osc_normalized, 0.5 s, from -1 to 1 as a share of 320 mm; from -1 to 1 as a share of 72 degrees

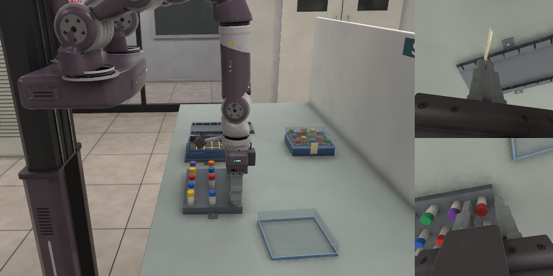R 402 -238 53, 0 0 -100, -1 -100 0, 36. L 451 310 93, 0 1 -100, -87 49 0, 1. Base. Camera 330 -1056 510, 0 94 -35, 100 -1 -1

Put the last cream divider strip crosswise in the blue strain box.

[0.000, -0.001, 0.000, 0.000, 0.000, 0.000, 0.24, -0.228, -0.257, -0.002, -0.005, 0.000, -0.506, 1.00, 0.000, 0.000, 0.000]
